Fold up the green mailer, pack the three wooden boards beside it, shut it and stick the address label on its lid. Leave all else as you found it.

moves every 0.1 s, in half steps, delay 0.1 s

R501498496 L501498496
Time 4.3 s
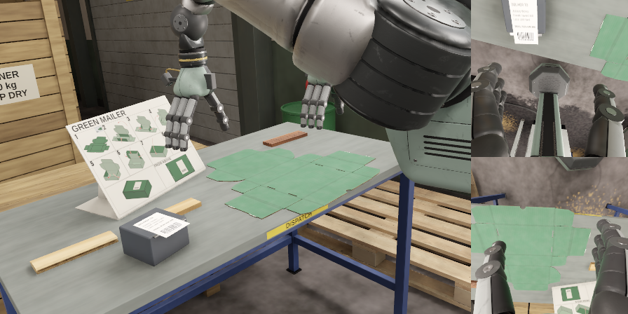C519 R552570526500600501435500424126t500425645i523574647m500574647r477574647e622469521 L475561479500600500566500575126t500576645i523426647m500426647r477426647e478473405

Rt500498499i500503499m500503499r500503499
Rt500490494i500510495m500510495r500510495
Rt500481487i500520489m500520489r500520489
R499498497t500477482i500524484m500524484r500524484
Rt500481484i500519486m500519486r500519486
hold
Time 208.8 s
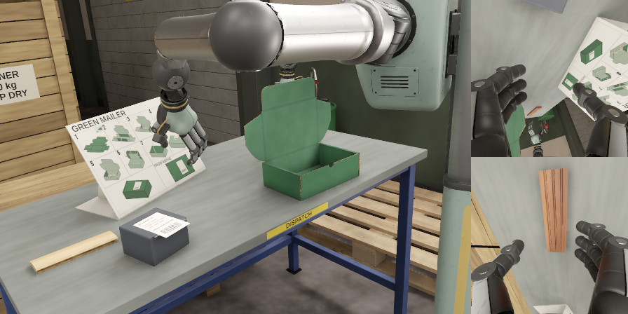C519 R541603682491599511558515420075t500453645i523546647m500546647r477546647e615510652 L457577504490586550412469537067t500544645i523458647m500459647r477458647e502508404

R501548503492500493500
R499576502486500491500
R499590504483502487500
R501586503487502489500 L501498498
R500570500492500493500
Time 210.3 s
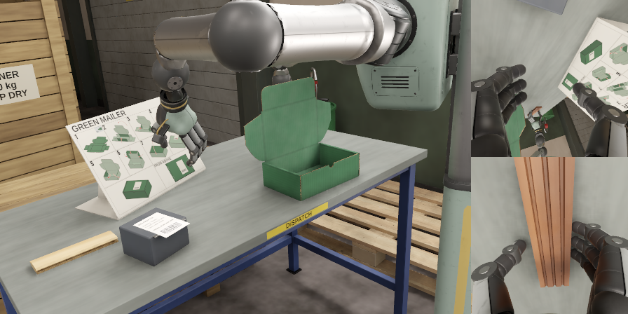C519 R541629683500600499558499419057t500459645i523534647m500534647r477533647e595524647 L457577504490586550412469537067t500544645i523458647m500459647r477458647e502508404

Rt500512500i500488500m500488500r500489500
Rt500501500i500499500m500499500r500499500
Rt500508499i500498499m500498499r500498499
Rt500516497i500495498m500495498r500495498
Rt500520496i500492498m500492498r500492498
R508510496
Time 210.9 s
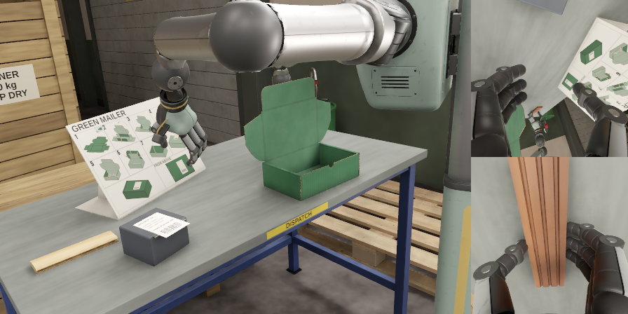C519 R541629683500600499558499419051t500461644i523530646m500530646r477529647e595524647 L457577504490586550412469537067t500544645i523458647m500459647r477458647e502508404

R508504496i500491498m500491498r500491498
R508498496
R508494496
R506492496
R503490497
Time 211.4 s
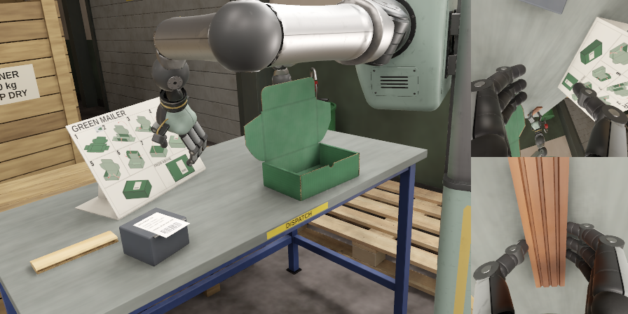C519 R541629683501600498558498419051t500461644i523530646m500530646r477529646e596524647 L457577504490586550412469537067t500544645i523458647m500459647r477458647e502508404

R503490499
R502488501
R500484500
R501478498
R503474499
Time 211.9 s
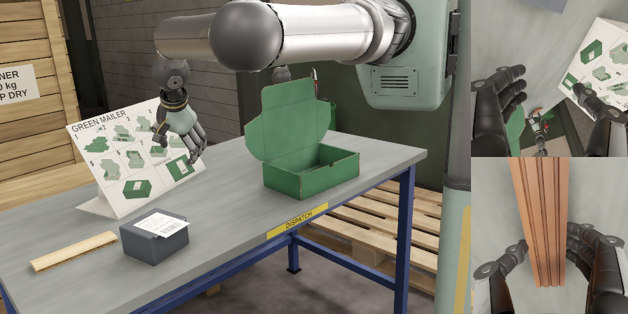C519 R541625683501600498558498419051t500461644i523530646m500530646r477529646e597522648 L457577504490586550412469537067t500544645i523458647m500459647r477458647e502508404

R504482500
hold
R501498498
hold
hold
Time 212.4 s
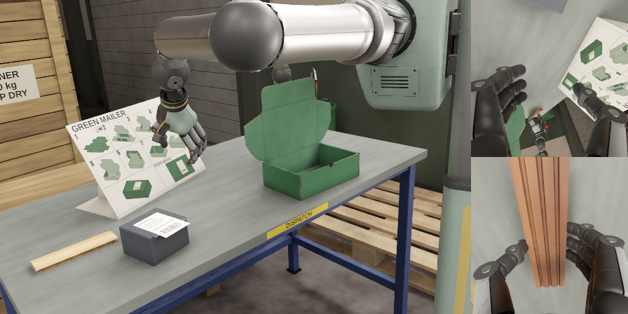C519 R541623683501600498558497419051t500461644i523530646m500530646r477529646e597521648 L457577504490586550412469537067t500544645i523458647m500459647r477458647e502508404

hold
R503488497501500503500 L489504494495506502500t500503500i500496500m500496500r500496500
R503474497505500504500e516482508 L471512487488510504500t500504500m500495500
R503460499508500507500e529468513 L449524477481518506500m500496500
R503454499510500508500e536470513 L430532470474524507500i500498500
R503460497509500505500e529482509 L420538464469526508500r500499500
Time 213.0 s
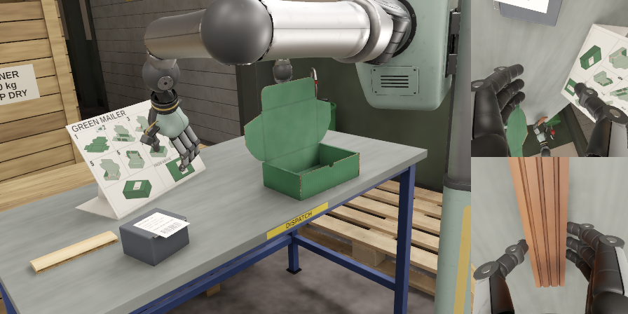C519 R541616683497600503558505419051t500461644i523530646m500530646r477529646e605515650 L446582499493592539419472552075t500547645i523455647m500454647r477455647e495504412

R503470499505500504500 L413538463469528510500
R503484499501500503500 L418538463469528510500
L425536466471526510500
L441526474478520509500
L464516482485512507500
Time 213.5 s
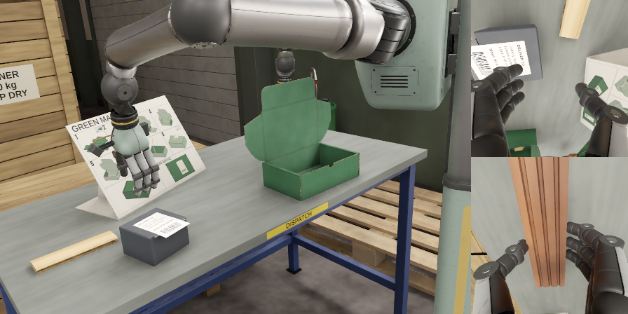C519 R541612683495600506558508419051t500461644i523530646m500530646r477529646e608514651 L426592491492598517436482574075t500548645i523454647m500454647r477454647e484500431

L485506490492506505500
L498500495
hold
hold
B501501500
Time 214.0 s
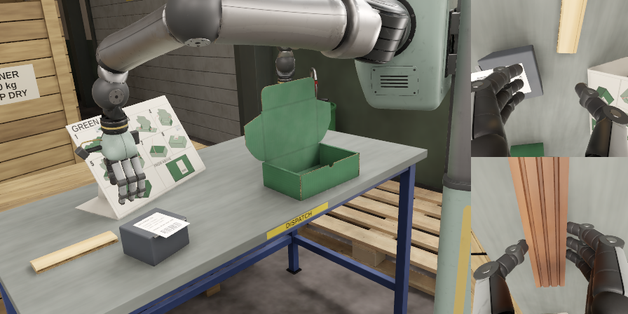C519 R541612683495600506558508419051t500461644i523530646m500530646r477529646e608514651 L422593489490599512439485578075t500548645i523454647m500454647r477454647e484500434

B507506500
B518514500
B530523501
B538530501
B541534501
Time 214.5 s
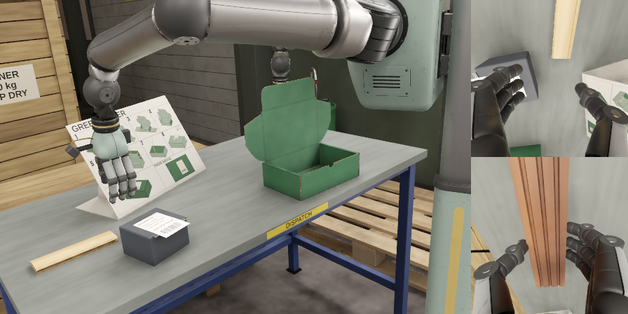C519 R530612682494600505558508419051t500461644i523530646m500530646r477529646e592514649 L411592488490599512439484578075t500548645i523454647m500454647r477454647e469500432

B540533501
R510492497502500501500 B535528501
R511494500 B524519500
B511509500
hold
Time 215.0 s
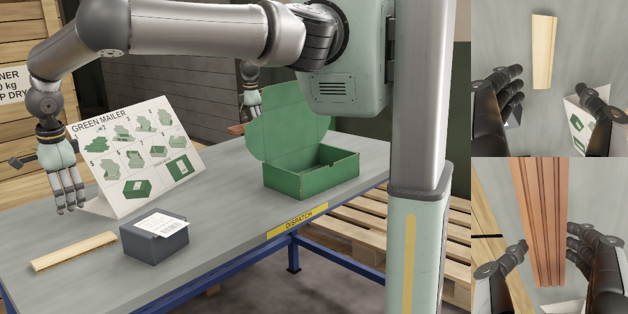C519 R505612678496600506559508419051t500461644i523530646m500530646r477529646e573513647 L387594484491599512439485578075t500548645i523454647m500454647r477454647e449500428

hold
hold
hold
R494500498
hold
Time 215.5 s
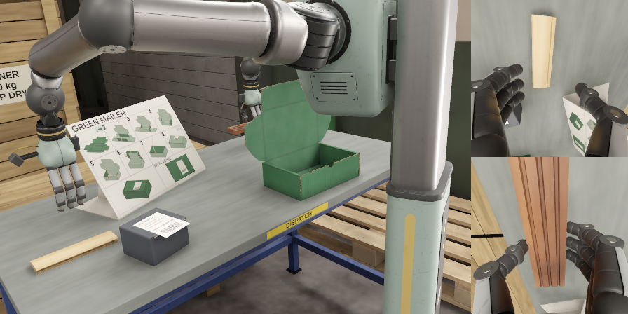C519 R506612678495600506559508419051t500461644i523530646m500530646r477529646e573514646 L388593484490599512439485578075t500548645i523454647m500454647r477454647e449500429

hold
hold
hold
L503508499
L500520500
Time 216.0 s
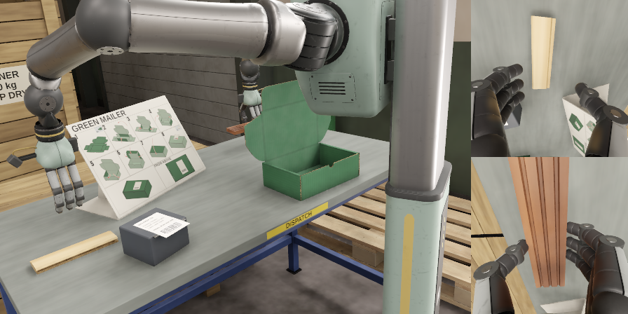C519 R506612678495600506559508419051t500461644i523530646m500530646r477529646e573513646 L388593484490599512439485578075t500548645i523454647m500454647r477454647e449500428

L502532501
L503538499
L504534500500500500500e493528508
L503522499e495522509
L503512497e496514505
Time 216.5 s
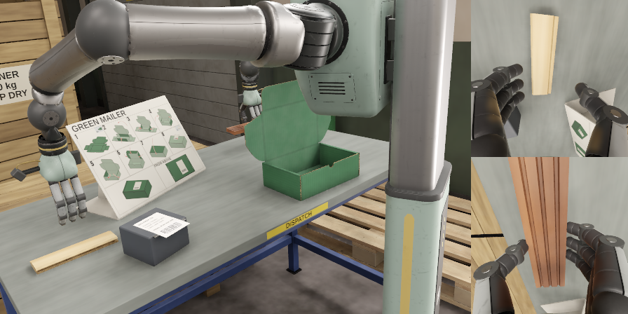C519 R506612678495600506559508419051t500461644i523530646m500530646r477529646e573514647 L388603484491599512439485578075t500548645i523454647m500454647r477454647e448505430

hold
hold
hold
L501520498495500496500
L501546496490500492500
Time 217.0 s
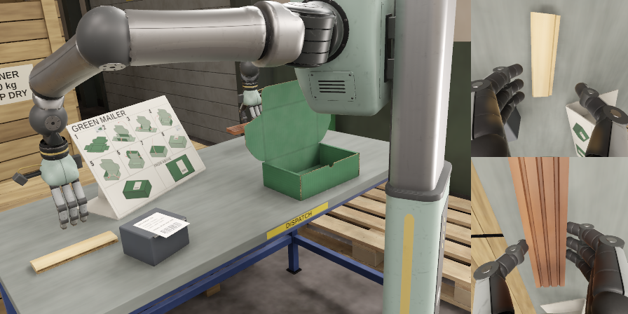C519 R506612678495600506559508419051t500461644i523530646m500530646r477529646e573513646 L388605484492599510439487578075t500548645i523454647m500454647r477454647e447507431

L503574497487498489500
L503590497485498488500
L503588497486500491500
L503568497489500494500
L503544497
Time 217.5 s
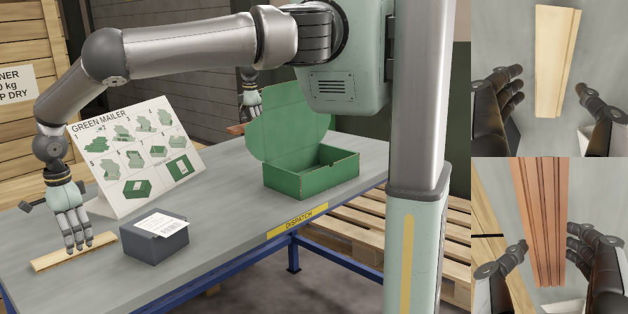C519 R506612678495600506559508419051t500461644i523530646m500530646r477529646e573513646 L388625483501600499438501578076t500548645i523454647m500454647r477454647e443518448

L503526497
L504516495
L504514495t500496500i500503500m500503500r500504500
Lt500492500i500507500m500507500r500507500
Lt500489500i500510500m500510500r500510500
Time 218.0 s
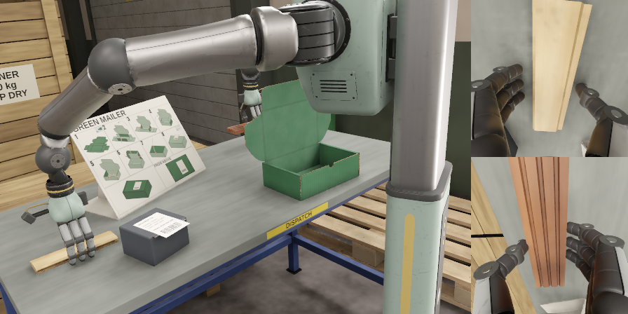C519 R507612678495600506559508419051t500461644i523530646m500530646r477529646e573513646 L388629484501600499437501578075t500547644i523455647m500454647r477455646e443520449

Lt500487501i500512500m500512500r500512500
Lt500487501i500512500m500512500r500512500
Lt500487500i500512500m500512500r500512500
Lt500488500i500512500m500512500r500512500
Lt500495500i500507500m500507500r500506500
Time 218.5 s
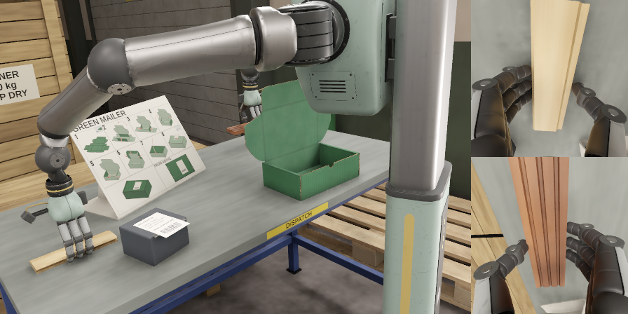C519 R507612678495600506559508419051t500461644i523530646m500530646r477529646e573513646 L388629484500600499437501578055t500542645i523469647m500469647r477469647e443520449

Lt500493499i500502499m500502499r500502499
Lt500485498i500504499m500504499r500504499
Lt500480497i500507498m500506498r500506498
Lm500508498r500507498
L505510491t500480497i500509498m500509498r500509498
L505502491
L505498491
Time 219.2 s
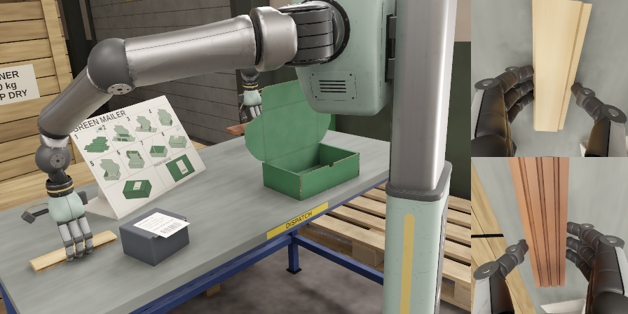C519 R506612678495600506559508419051t500461644i523530646m500530646r477529646e573513646 L388629484500600499437501578053t500541644i523470646m500470646r477470646e443520449

L505496493
L506494496
L505492498
L503490497
L503492499t500484497i500509499m500509499r500509499
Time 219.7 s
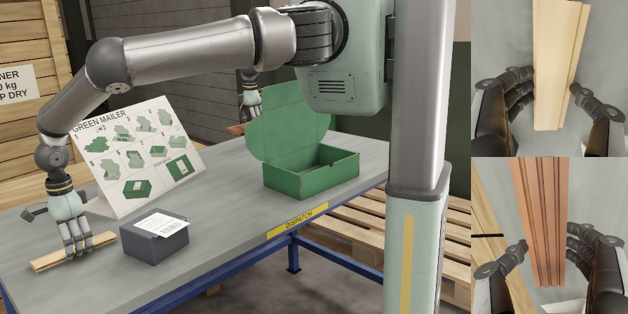C519 R506612678495600506559508419051t500461644i523530646m500530646r477529646e573513646 L389627483501600498437502578042t500533644i523473646m500473646r477473646e443519449

L500484500t500484497i500510499m500509499r500509499
L500476500
L503476499
hold
hold
